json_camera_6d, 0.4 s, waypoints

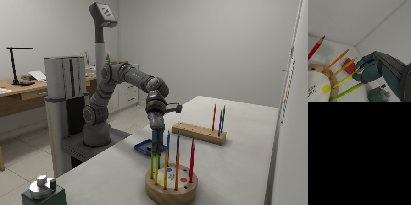R 9 140 640, -6 100 -1, -6 -1 -100, 13, tips 13 27 104, 20 53 105, 5 53 105. Base. Camera 1252, 3 -96 -28
{"arm": {"position": [0.009, 0.140, 0.640], "rotation": [0.997, 0.055, -0.059, -0.059, -0.011, -0.998], "gripper": 0.013, "thumb": [0.013, 0.027, 0.104], "index": [0.020, 0.053, 0.105], "middle": [0.005, 0.053, 0.105]}, "base": [0.000, 0.000, 0.000]}

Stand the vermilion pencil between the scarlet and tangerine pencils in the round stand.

{"arm": {"position": [0.011, 0.113, 0.634], "rotation": [0.997, 0.055, -0.059, -0.058, -0.011, -0.998], "gripper": 0.020, "thumb": [0.013, 0.023, 0.105], "index": [0.020, 0.056, 0.105], "middle": [0.005, 0.056, 0.106]}, "base": [0.000, 0.000, 0.000]}
